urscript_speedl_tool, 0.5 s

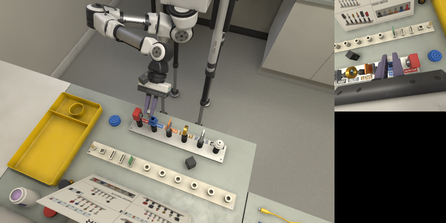R -79 722 423, -24 74 -63, -94 0 35, 12. Base. Camera 903, -1 86 50, 100 1 0

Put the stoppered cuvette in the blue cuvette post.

speedl(in_tool([-0.016, -0.008, 0.005, 0.00, 0.00, 0.00]), a=5)
rq_move(234)
set_base([0.000, 0.000, 0.000])
